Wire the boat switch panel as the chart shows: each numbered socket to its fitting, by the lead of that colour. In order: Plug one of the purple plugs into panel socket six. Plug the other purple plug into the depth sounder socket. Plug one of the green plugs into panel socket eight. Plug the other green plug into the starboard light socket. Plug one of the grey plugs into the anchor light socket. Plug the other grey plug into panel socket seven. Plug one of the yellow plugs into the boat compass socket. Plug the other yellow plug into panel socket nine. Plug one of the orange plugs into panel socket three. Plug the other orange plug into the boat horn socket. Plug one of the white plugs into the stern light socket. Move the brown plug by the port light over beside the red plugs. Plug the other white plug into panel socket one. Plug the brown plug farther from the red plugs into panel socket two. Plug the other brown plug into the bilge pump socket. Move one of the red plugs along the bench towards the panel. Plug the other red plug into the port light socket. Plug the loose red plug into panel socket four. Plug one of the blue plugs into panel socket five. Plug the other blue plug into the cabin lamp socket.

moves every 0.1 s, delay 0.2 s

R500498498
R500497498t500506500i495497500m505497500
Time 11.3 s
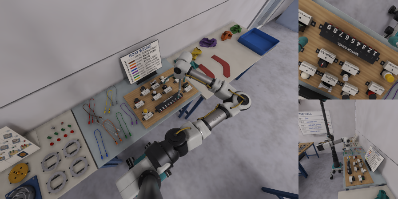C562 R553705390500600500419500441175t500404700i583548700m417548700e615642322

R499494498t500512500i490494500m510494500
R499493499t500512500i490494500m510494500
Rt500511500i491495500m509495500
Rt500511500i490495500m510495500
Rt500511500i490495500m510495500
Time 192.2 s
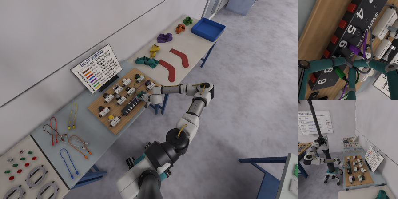C562 R474762398444569545447428544017t500487699i508514700m492514699e588662353

Ri494491498m507491498
hold
R500504500t500495500i508498500m492497500
R497496502i510497500m491497500
R496492503i511497500m490496500
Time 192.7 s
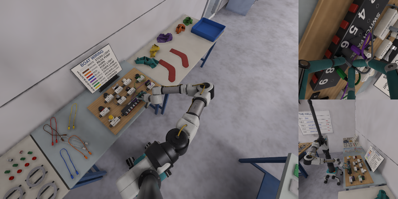C562 R474762398444569545447428544016t500487699i508513699m492513699e589662352

R495490503t500498500i507496500m495498500
R498493500i504497500m499500500
R499496498500500500500m499502501
Rm499503501
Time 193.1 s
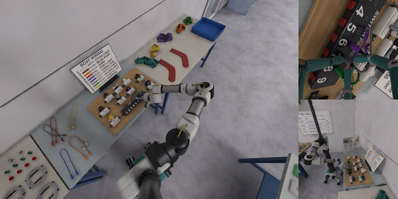C562 R474761397445571544446429545024t500482699i518509699m484507699e588662352

Ri500500501m499504501
R501496497i500501500m500504501
R503493495i499501500m500504501
R506490493i499502500m500504501
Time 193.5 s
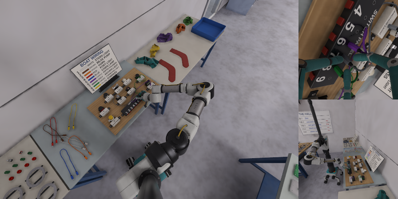C562 R474760397445571544446429546025t500482699i519507699m483507699e588661351

R509487491i498501500
R509488491i498501500m500499500
R506491493
hold
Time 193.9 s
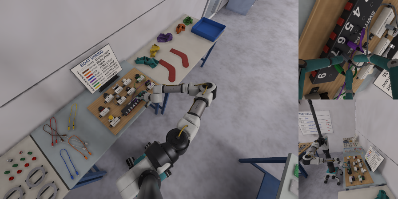C562 R476757396445571544446429545025t500482699i517509699m484511700e591660350

hold
hold
R500487499500501499500
R499476498498503498500
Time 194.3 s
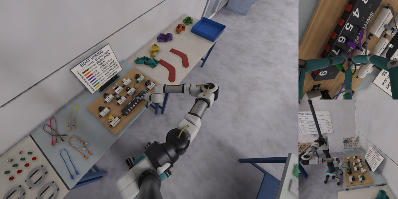C562 R477756395445571544446429545025t500482699i516509699m484510700e593659348

R493466497496508495500
R487466495492513492500
R478469492490516490500e468491524
R472475490488517489500e456491530
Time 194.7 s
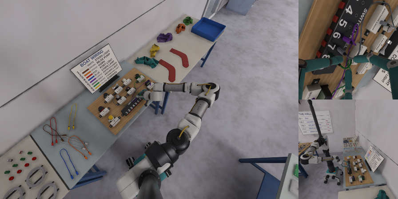C562 R476749395449574545446432550025t500482699i516509699m484510700e593658348

R468481488488518489500e445490533
R465486488487518490500
R464491488487518490500
R464494488486518491500
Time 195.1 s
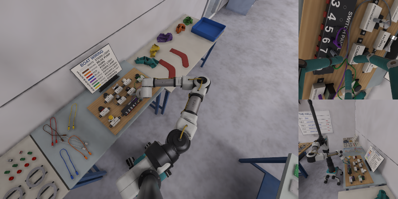C562 R470742392465583543450445567025t500482699i516509699m484510700e580655357

R464497488486518492500
R464497488486518493500
R464498488486518494500
R465498488485518495500
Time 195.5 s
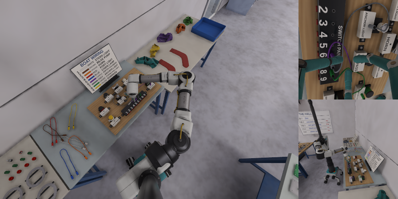C562 R458740387485593533463464586025t500482699i516509699m484510700e558653366

R465498488485518496500
R467498489485516497500
R476498492490511498500
hold
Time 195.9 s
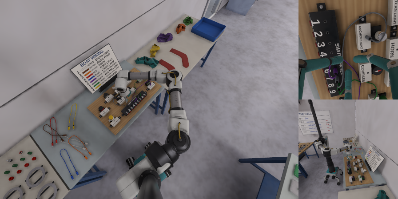C562 R448741383497598517481482597025t500482699i516509699m484510700e540654369

R497499498499502500500
hold
hold
hold
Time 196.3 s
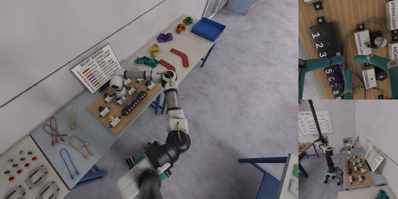C562 R443740381499599511488489599025t500482699i516509699m484510700e532655369

hold
hold
B503499506
B508496516
R499499499 B514493528
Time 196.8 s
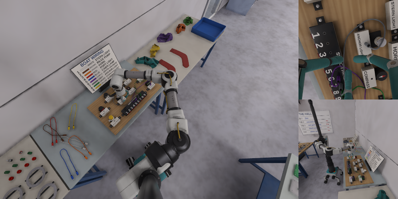C562 R443740381499599511488489599025t500482699i516509699m484510700e532655369

B519490540
B524488551
B529487561
B533486568
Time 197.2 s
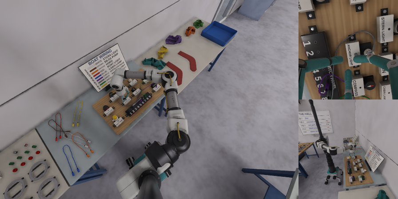C562 R444740382499599511488489599025t500482699i516509699m484510700e533655370

B536484574
B538483579
B540483582
B540483583
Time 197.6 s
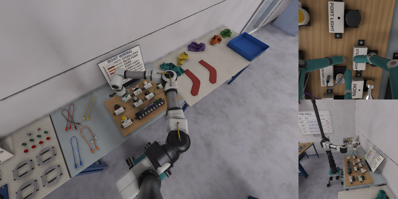C562 R443740381499599511488489599025t500482699i516509699m484510700e536655366

B540483582
B538483578
B535484573
B532486567
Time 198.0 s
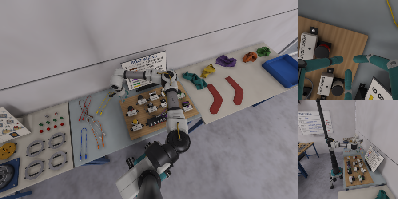C562 R443740381499599511488489599025t500482699i516509699m484510700e535655365

B528488558
B523489548
B518491538
B512494527
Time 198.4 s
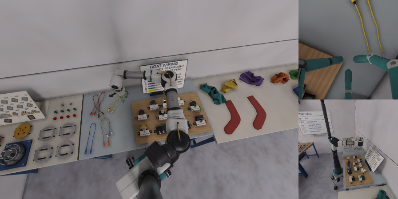C562 R443741380499599511488489599025t500482699i516509699m484510700e534655366

B506497514
hold
hold
hold
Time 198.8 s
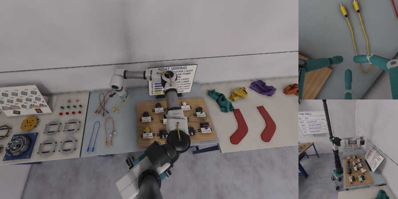C562 R443740380499599511488489599025t500482699i516509699m484510700e532655368

hold
R498499499499501500500
R489499495495505500500
R478499490490511499500
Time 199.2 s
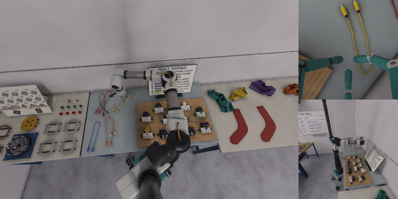C562 R443740381499599511488489599025t500482699i516509699m484510700e532655369

R470499487487515499500
R467500486486516500500
R468503487486517501500
R470509487485517502500
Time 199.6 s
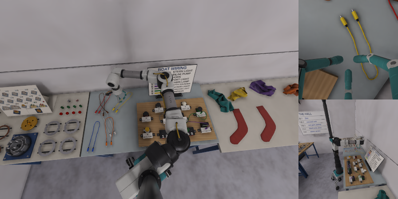C562 R436740378500600500500500600025t500482699i516509699m484510700e525657368

R474517489485517503500
R480525492485517504500
R488530495486517504500
R494533497487516505500
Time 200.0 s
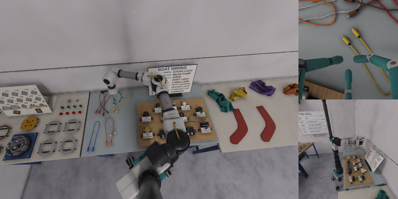C562 R427744373497598482520518596025t500482699i516509699m484510700e516663367

R498532499490513504500
R500528499493509503500
R500517499
hold
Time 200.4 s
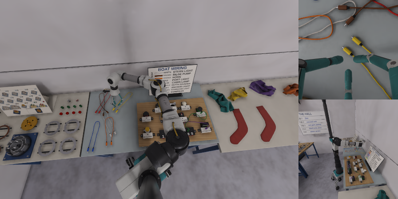C562 R424754371489595470534532589025t500482699i516509699m484510700e516673365

R499501498500500501500
R500499498
hold
hold
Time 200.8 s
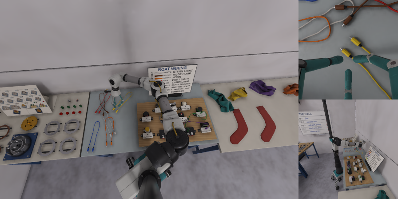C562 R423759371486593467537536586025t500482699i516509699m484510700e516676364

R499507497494502503500
R499516495488503506500
R500524494483504508500
R500525494483504508500
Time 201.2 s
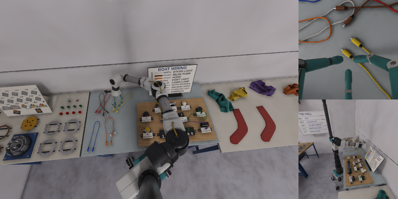C562 R423759371484592464537539584025t500482699i516509699m484510700e516677364

R500526494484504508500
R500526494487503507500
R500524495492502504500
R499519496496501502500
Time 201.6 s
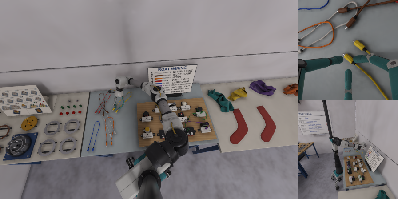C562 R422768368475581448536558573025t500482699i516509699m484510700e516687360

R499512497
hold
Rm500502500
Ri500502501
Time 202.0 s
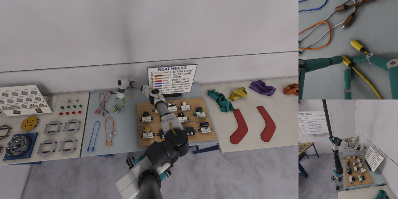C562 R422773367472577443535563569023t500482699i516508699m484508699e513693357

hold
Ri501503501m500504500
Rt500503500i487495498m513496498
hold
Ri490496499m510497499
Ri494499499m506500499
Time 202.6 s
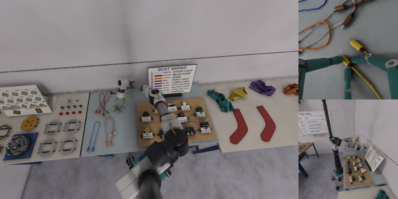C562 R422774367471577444535563569019t500482699i514506699m486506698e512693357

hold
hold
hold
hold
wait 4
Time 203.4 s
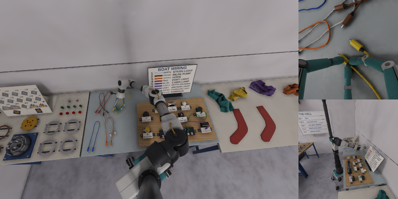C562 R422774367472578444535563569009t500484699i508503698m492504698e513693357

R500498498
hold
R500496498
R500494498
R500489498
R500486498
R500488498
hold
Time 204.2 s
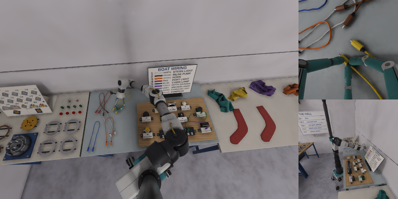C562 R422773367472578444535563569009t500485699i508504699m492504698e514692358

hold
R500498499
hold
hold
R500484498500501500500
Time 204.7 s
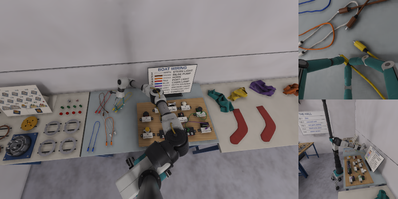C562 R422770367472578444535563569009t500485699i508504699m492504698e515691358

R500469498501503500500
R501452498501507500500
R502443498502510499500
R502436497501513499500
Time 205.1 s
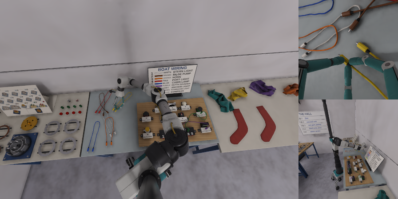C562 R422764367471578445536563569009t500485699i508504699m492504698e517690359

R501431497502514499500e531468514
R501430496501515499500
R501429496501515499500
R501429496501515498500
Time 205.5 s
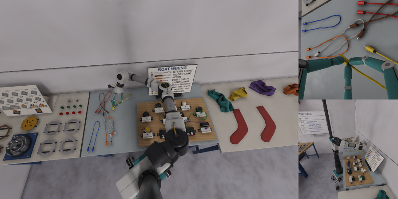C562 R422747367465579450546561565009t500485699i508504699m492504698e528681364

R501429496501515498500
R500428496501515498500
R500429497501515498500
R499429497501515498500
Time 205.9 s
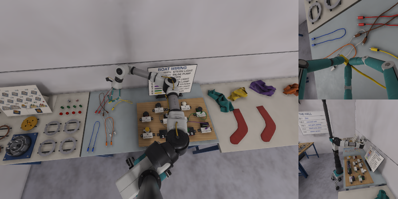C562 R422720367457581460559558555009t500485699i508504699m492504698e536669367

R498429497501515498500
R497429496501515498500e501461502
R496429497501515498500
R494429497501515498500
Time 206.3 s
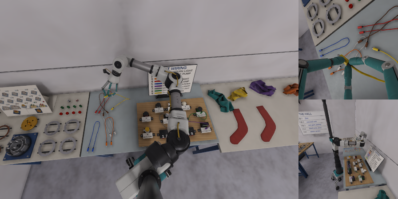C562 R421696367452583470569556545009t500485699i508504699m492504698e539658369

R492429498501515498500
R488430499501515497500
R484431500501515497500
R476435501501515497500
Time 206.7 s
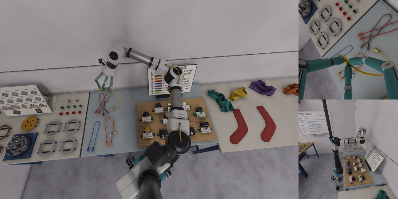C562 R419675367450584478577555534009t500485699i508504699m492504698e538644369

R468442503501515498500
R460454505501514498500
R457465506501513498500
R462476506501509499500
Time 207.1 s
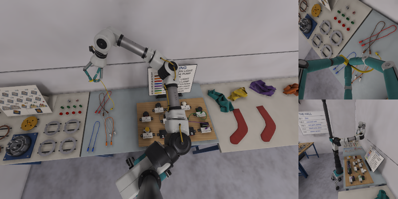C562 R411651370450586488584551518009t500485699i508504699m492504698e527630366

R471483504501506500500
R486489502501503500500
R499494500
R509497499
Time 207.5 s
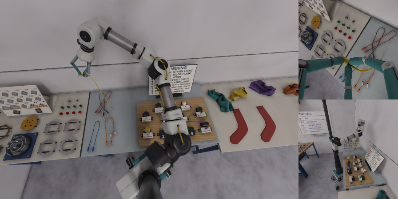C562 R399644372451587494586550509009t500485699i508504699m492505698e513622362

R514499498
R519499498
R522499498
R527499497
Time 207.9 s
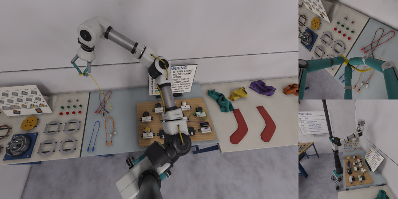C562 R401643373450587495586550509009t500485699i508504699m492505698e514621362

R530499497
R535499497
R538498497e537504504
R543498497
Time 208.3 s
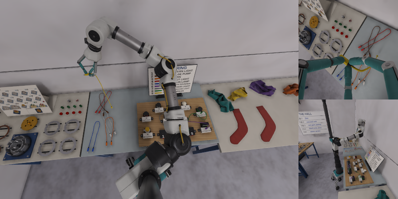C562 R409643373450587495586550509009t500485699i508504699m492505698e522623364

R547498498
R552499498
R555499499
R556499499
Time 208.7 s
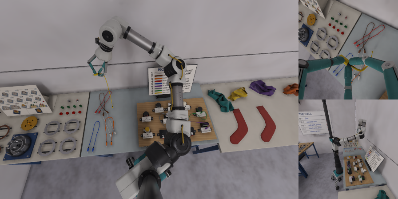C562 R425643373450586495586550509009t500485699i508504699m492505698e536624365

R557499499
R554499500
R551499500
R547498500
